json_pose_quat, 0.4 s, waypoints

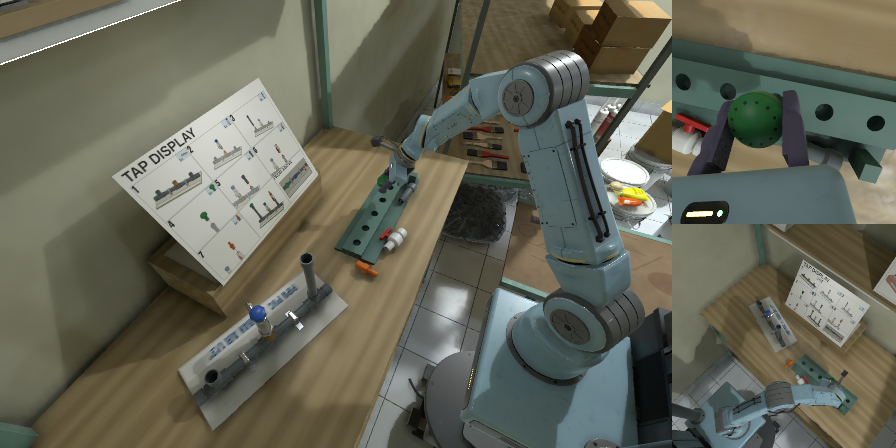R 571 -265 94, 51 20 -84, 37 -93 0, 42. Camera 337 430 723, 33 -56 -76, -88 -47 -4
{"arm": {"position": [0.571, -0.265, 0.094], "rotation": [0.053, -0.942, -0.178, -0.281], "gripper": 0.042}}

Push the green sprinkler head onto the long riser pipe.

{"arm": {"position": [0.576, -0.147, 0.175], "rotation": [0.073, -0.925, -0.247, -0.277], "gripper": 0.033}}
